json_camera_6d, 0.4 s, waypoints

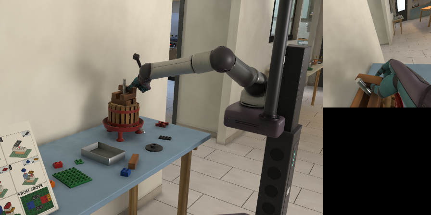R -149 -101 1692, -70 43 57, 56 -17 81, 12, tips 16 28 124, 15 66 125, 7 45 63, -10 43 56, -22 42 51. Base. Camera 620, 5 -96 -27
{"arm": {"position": [-0.149, -0.101, 1.692], "rotation": [-0.450, -0.885, 0.123, 0.557, -0.171, 0.813], "gripper": 0.012, "thumb": [0.016, 0.028, 0.124], "index": [0.015, 0.066, 0.125], "middle": [0.007, 0.045, 0.063], "ring": [-0.010, 0.043, 0.056], "little": [-0.022, 0.042, 0.051]}, "base": [0.000, 0.000, 0.000]}

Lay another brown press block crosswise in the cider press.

{"arm": {"position": [-0.150, -0.100, 1.692], "rotation": [-0.439, -0.891, 0.114, 0.557, -0.171, 0.813], "gripper": 0.012, "thumb": [0.017, 0.027, 0.124], "index": [0.015, 0.067, 0.126], "middle": [0.007, 0.045, 0.063], "ring": [-0.011, 0.043, 0.056], "little": [-0.021, 0.041, 0.052]}, "base": [0.000, 0.000, 0.000]}
